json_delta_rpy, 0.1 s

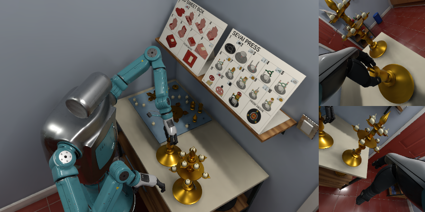R 461 -194 248, 0 0 -100, 90 43 0, 96, tips 15 -12 123, 21 106 124, 4 106 125. L 449 170 154, 0 0 -100, -75 66 0, 36, tips 15 -21 125, 24 -72 125, 6 -73 125. Base. Camera 697 -719 1347, -23 67 -71, 95 32 -1

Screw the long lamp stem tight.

{"left": {"rotation": {"roll": 0.0, "pitch": 0.0, "yaw": -0.7}, "grip": 0.34, "thumb": {"thumb_x": 0.1, "thumb_y": -2.9, "thumb_z": 0.0}, "index": {"index_x": 0.1, "index_y": 1.8, "index_z": -0.1}, "middle": {"middle_x": 0.0, "middle_y": 3.0, "middle_z": 0.0}}}
